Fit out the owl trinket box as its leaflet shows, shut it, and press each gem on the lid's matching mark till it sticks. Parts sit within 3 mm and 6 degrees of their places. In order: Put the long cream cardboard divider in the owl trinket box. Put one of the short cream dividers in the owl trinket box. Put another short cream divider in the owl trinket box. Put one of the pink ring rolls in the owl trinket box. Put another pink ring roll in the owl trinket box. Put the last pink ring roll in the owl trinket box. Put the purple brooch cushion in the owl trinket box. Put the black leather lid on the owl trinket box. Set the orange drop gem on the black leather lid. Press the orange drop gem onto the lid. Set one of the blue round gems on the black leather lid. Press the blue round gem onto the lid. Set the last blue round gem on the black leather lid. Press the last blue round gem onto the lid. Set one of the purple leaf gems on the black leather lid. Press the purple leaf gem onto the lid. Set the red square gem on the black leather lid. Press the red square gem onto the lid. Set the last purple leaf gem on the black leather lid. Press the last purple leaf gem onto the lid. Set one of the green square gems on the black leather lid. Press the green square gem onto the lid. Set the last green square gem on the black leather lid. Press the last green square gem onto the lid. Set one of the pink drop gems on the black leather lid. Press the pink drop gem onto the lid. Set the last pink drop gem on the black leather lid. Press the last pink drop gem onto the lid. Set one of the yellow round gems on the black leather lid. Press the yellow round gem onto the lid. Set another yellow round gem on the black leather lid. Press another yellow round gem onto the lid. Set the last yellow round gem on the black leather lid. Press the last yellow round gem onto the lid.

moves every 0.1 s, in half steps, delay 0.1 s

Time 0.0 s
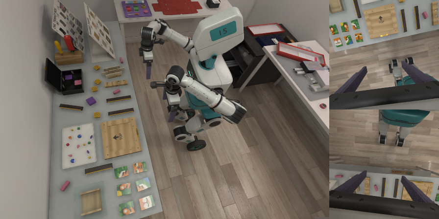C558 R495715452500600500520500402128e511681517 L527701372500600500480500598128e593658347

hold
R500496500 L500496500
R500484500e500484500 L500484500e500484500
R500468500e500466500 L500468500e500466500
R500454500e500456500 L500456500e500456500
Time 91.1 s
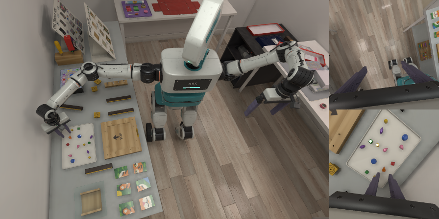C558 R378770360500600500428500431032e420692422 L635676358500600500401500489128e666634422

hold
hold
R510516493500494500494
R519532488500490500500
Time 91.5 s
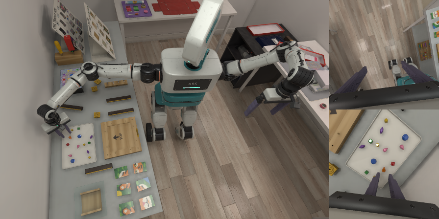C558 R378770360500600499428500430032e420692422 L635676358500600500401500489128e666634422

R515538490503492501500
R507536496
R502522499500498500500
R500506500
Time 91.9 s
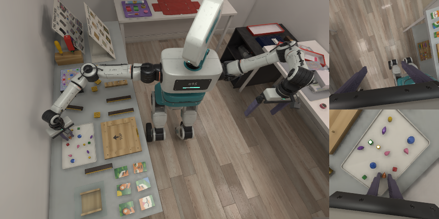C558 R381778358500600501432501427026e420693419 L635676358500600500401500489128e666634422

hold
hold
R500500500500500500486
hold
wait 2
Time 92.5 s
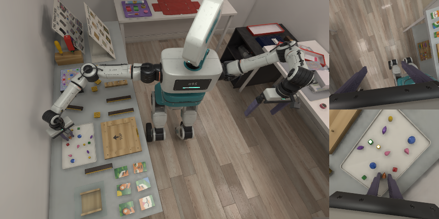C558 R381778358500600500432500426025e420693419 L635676358500600500401500489128e666634422

hold
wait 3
R500476500
R500448500500502500500
R499420507500514500500
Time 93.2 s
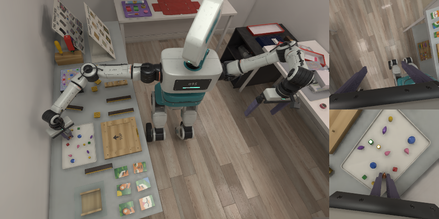C558 R381776358500600500432500426015e420693420 L635676358500600500401500489128e666634422

R498402517500528500500
R496406531500552500500
R493420542502574499500e500504530
R492434549502582499500e503508528
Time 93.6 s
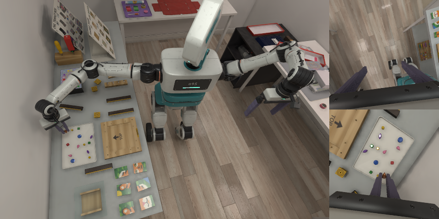C558 R381757362499600499417499444015e420692426 L635676358500600500401500489128e666634422

R491444552502584499500e503506532
R491454557500584500500e503504535
R492460558500584500500
R491466564501584497500e505488543
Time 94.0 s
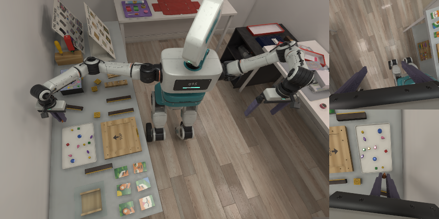C558 R379744373499600500400499503015e421693434 L635676358500600500401500489128e666634422

R491472568501582497500e510464549 Le503498501
R491480573500582500500e517448561
R490484575501582502500e521448561
R487490579500582500500e520466555
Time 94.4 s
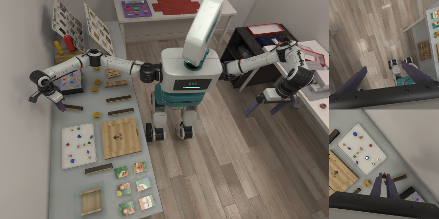C558 R377738388500600500422500562015e423686445 L635676358500600500401500489128e666634422

R487500586499584498500e523480556
R487512595499584498500e527494560
R486518598500582500500e528500558
R485522601502582499500e531502554
